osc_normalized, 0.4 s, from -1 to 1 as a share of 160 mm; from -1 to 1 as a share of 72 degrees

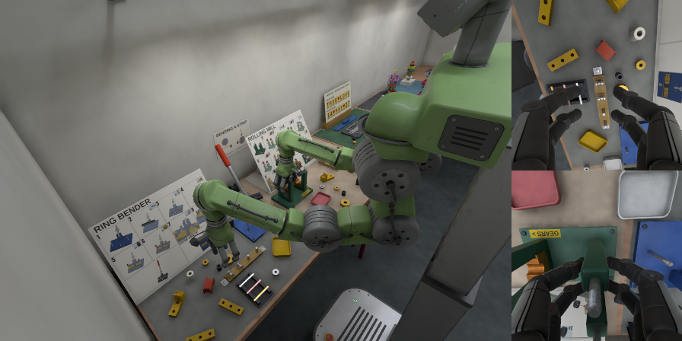R 533 -13 83, 4 0 -100, 0 100 0, 21, tips 18 -19 146, 18 19 146, -18 18 146, -18 -19 145. L 416 434 145, 0 0 -100, 98 -17 0, 43, tips 18 29 147, 18 -29 147, -18 -29 147, -18 29 147. Base. Camera -61 698 841, 61 -55 -58, -71 -71 -7

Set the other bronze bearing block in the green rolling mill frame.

[-0.006, 0.003, -0.088, 0.000, 0.000, 0.000, 0.90, 0.000, 0.000, 0.000, 0.000, 0.000, 0.000, 0.000, 0.000, 0.000, 0.000, 0.000, 0.000, 0.000, 0.000, 0.000, 0.000, 0.000, 0.000, 0.32, 0.000, 0.000, 0.000, 0.000, 0.000, 0.000, 0.000, 0.000, 0.000, 0.000, 0.000, 0.000, 0.000, 0.000, 0.000]
